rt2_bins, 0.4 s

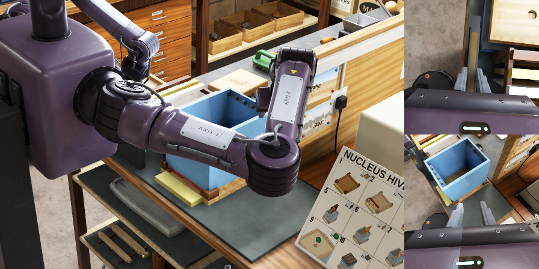R 531 -187 370, 32 56 -76, 87 -50 0, 35. L 422 329 175, -1 42 -91, 100 1 0, 18. Base. Camera -483 -1093 1148, 56 64 -53, 76 -65 2

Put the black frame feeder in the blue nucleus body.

0 128 128 128 128 128 128 174 128 128 141 128 128 128 255 128 128 128
